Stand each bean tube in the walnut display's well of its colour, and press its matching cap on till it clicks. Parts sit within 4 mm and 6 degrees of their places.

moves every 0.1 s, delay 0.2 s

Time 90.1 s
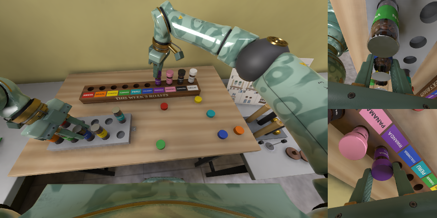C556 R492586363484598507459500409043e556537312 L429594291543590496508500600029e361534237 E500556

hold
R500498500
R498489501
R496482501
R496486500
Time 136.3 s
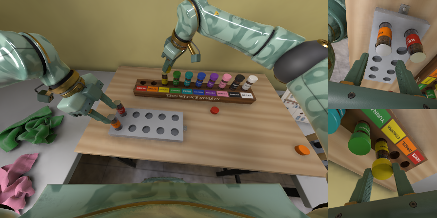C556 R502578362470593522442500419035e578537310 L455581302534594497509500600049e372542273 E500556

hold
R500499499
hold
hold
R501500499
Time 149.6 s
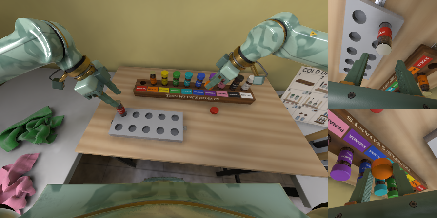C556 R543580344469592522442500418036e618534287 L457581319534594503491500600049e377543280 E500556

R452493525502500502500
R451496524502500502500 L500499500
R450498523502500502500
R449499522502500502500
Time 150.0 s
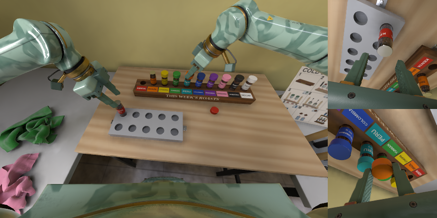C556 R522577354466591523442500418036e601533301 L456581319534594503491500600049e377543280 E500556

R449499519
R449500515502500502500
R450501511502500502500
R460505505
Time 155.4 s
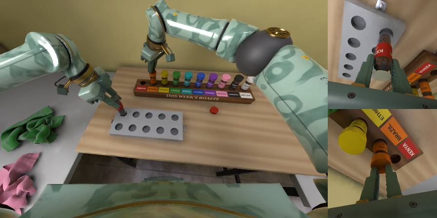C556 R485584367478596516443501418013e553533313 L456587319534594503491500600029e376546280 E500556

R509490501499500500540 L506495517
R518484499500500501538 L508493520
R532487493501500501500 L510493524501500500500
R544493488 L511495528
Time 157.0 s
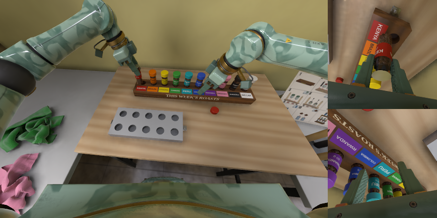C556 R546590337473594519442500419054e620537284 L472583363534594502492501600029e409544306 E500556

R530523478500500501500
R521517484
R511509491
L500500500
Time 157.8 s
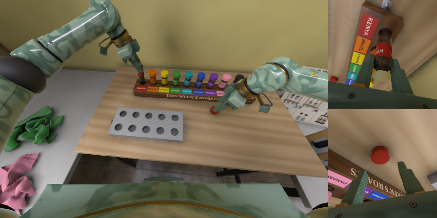C556 R560601327472594519442500419054e630541269 L474584366534594503492500600029e412544307 E500556

R501517499e500503500 L501516500
R500516499 L500515500
R500512499 L500513499
R500508499500499500470 L500511499
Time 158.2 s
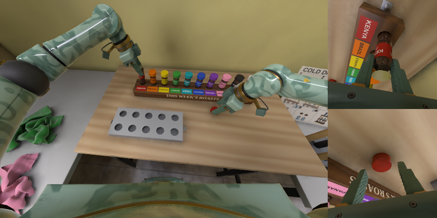C556 R561607327472594520442500419054e630542269 L474589366534594503492500600029e412547307 E500556

R500504500 L500510499
R500501500500500500500 L499508500500500500520
L500504500
hold
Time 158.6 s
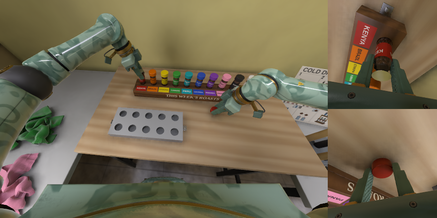C556 R561610327472594520443500418035e630543269 L474594366534594503492500600042e412549306 E500556

hold
hold
hold
hold
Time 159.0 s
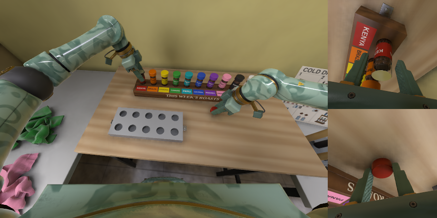C556 R561610326472594520442500418035e630543269 L474594366534594503492500600049e412550306 E500556

hold
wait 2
R497490502 L500495500
R492478505 L500488500
R482469510501500501500 L500480499
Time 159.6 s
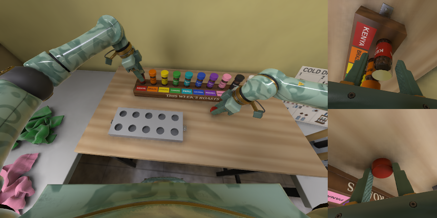C556 R561608327472594520442500418035e630543269 L474594366534594503492500600049e412549306 E500556

R474467514501500502500 L499475498
R465467519501500502500 L496476494
R460467523502500502500e477488534 L493479489
R457468524502500503500 L489486483
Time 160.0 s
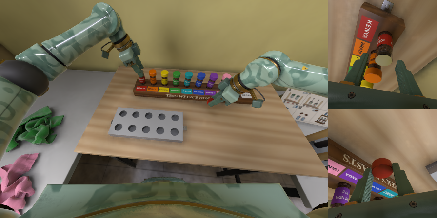C556 R550595333470593521442500418035e625540278 L473584365534594503492500600049e411544307 E500556

R456468524502500503500 L486491478
R455471523502500503500 L484498473
R454475524503500503500 L482502470
R451481525503500503500 L480504468
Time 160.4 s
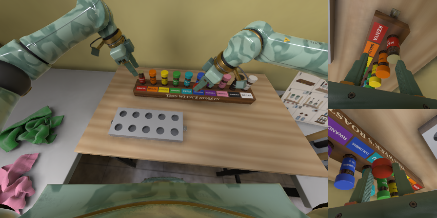C556 R532582343467591523442500418035e612535293 L468580357534594504491499600049e401543302 E500556

R449488525503500503500 L480504468
R448493525503500503500e456497524 L481504468
R448496524503500504500 L481504468
R447498523503500504500 L481504468
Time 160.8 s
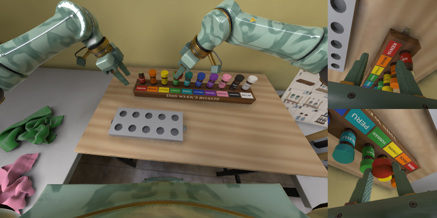C556 R510576354463589526443500418035e594533305 L460582344534594504491499600049e389545293 E500556

R446500521503500503500 L481504469
R445500518503501503500 L482504471
R447501514503501503500 L484503474
R457504507503500503500 L488502480
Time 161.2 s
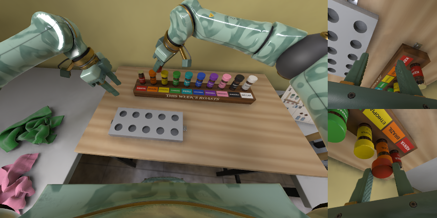C556 R487576363459587528442500418035e573534311 L452584331534594504491499600049e379545282 E500556

R470507502 L492501487
R486506500 L496501493
R496503500
hold
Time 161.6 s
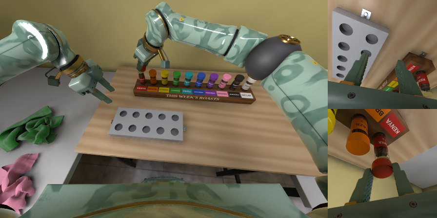C556 R473578365457585530442500418035e560536312 L448584325534594503491500600049e374544277 E500556

hold
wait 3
R502499499
hold
hold
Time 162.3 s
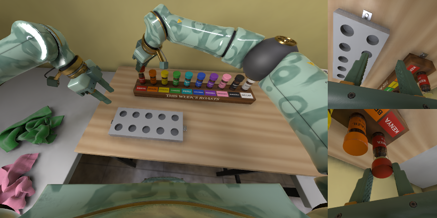C556 R473578365457585531442500418035e560536312 L448584325534594503492500600049e374544277 E500556

hold
R498506501
R497512502
R496510502
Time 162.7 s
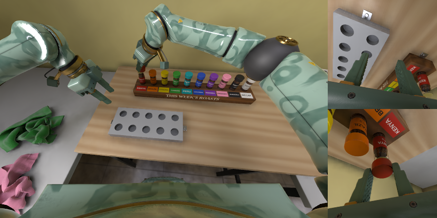C556 R474578365457585531442500418035e560537312 L448584325534594503492500600049e374544277 E500556

R495505503
R497503502497500496500
R499504500494500491500
R500505500492500488500
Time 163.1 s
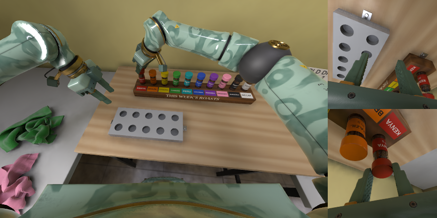C556 R472582366458585530442500418035e556538312 L448584325534594503492500600049e374545277 E500556

R500507499493500489500
R500505499495500493500
hold
hold
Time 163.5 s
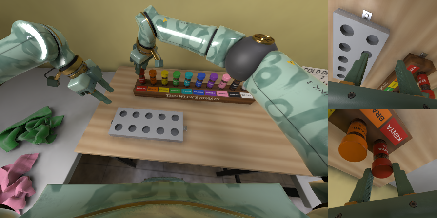C556 R472585366471593521443500418035e545534311 L448584325534594503492500600049e375544277 E500556

R501501499
hold
hold
R501501500500501500513
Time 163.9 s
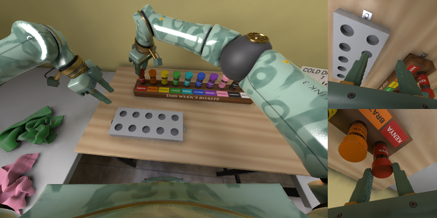C556 R472585366472594520443500418035e544534311 L448584325534594503492500600049e374545277 E500556

hold
R501500499500500500500
R500499499
R500498500
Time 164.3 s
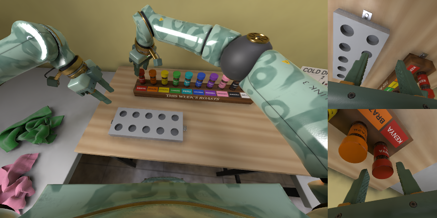C556 R472585366472594520442500418048e545534311 L448584325534594503492500600049e374544277 E500556

R498491501
R496485502
R496488501
hold
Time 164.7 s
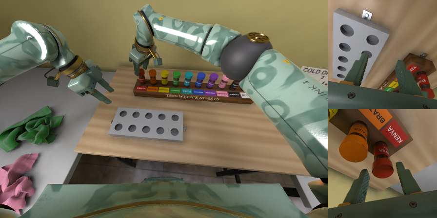C556 R471583367472594520442500418048e543533310 L448584325534594503492500600049e374544277 E500556

R500499500
R501499500500500500464
hold
hold
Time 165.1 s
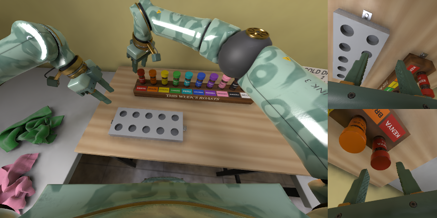C556 R470581367472594520442500418048e542532310 L448584325534594503492500600049e374544277 E500556

hold
R500501500
R500503499
R500506499
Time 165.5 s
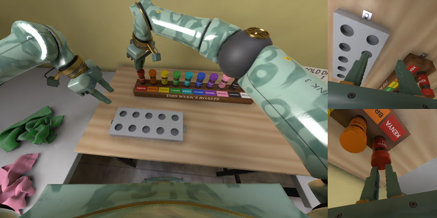C556 R470581367472594520442500418012e542532310 L448584325534594503492500600049e374544277 E500556

R500508500
R500510500
R500513500
R500516500
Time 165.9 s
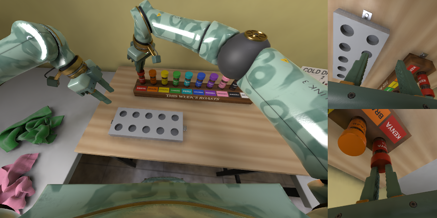C556 R470583367472594520442500418012e542533310 L448584325534594503492500600049e374545277 E500556

R500516500
hold
hold
R500506500
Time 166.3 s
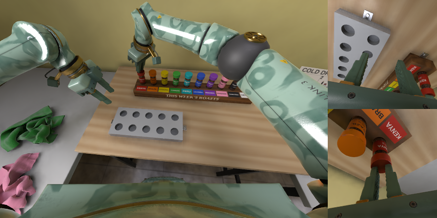C556 R470583368471593521442501418012e542534311 L448584325534594503492500600049e374545277 E500556

R501497499499500499540
R505490495499500499540
R513484487500500500540
R522487476500500500540
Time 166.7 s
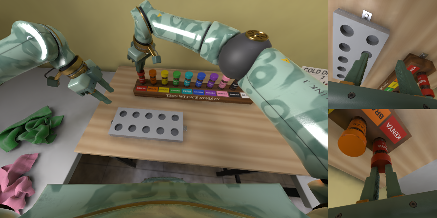C556 R471581366472594520442500418012e544532310 L448584325534594503492500600049e375544276 E500556

R530494467500500500540
R533500460499500500540e552506502
R533503456499500500516e548529499
R531505454e539546495
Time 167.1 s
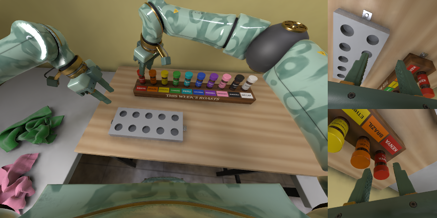C556 R482578354472594520442501418052e564531312 L448584325534594503492500600049e374544277 E500556

R529507453e532549491
R526507451e525545489
R524508450e520541488
R521508450e514536487
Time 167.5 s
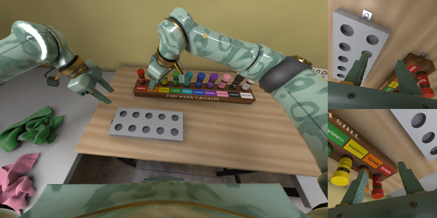C556 R494581334472594520442500418054e578550309 L448584325534594503492500600049e374545277 E500556

R518508451e509532487
R513506459e504525489
R508504470e501517493
R503503483
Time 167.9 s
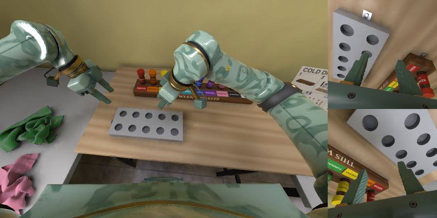C556 R502584315472594520442500418054e583564304 L448584325534594503492500600049e374544277 E500556

R501501494
hold
hold
R500500499
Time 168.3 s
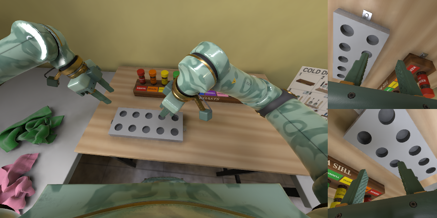C556 R503584311472594520442500418054e583566303 L448584325534594503492500600049e374544277 E500556

hold
hold
hold
hold
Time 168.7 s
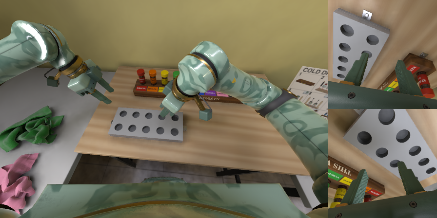C556 R503584311472594520442500418054e583566303 L448584325534594503492500600049e374544277 E500556

hold
hold
hold
hold
